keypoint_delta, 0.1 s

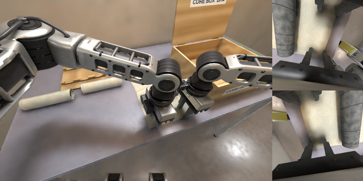R 184 380 231, 0 100 0, -30 0 95, 33. L 69 379 196, 0 100 0, 30 0 -95, 34. Base. Head 0 49. Camera 397, 0 75 66, 100 0 0

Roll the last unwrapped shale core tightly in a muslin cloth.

R500503501 L500504500
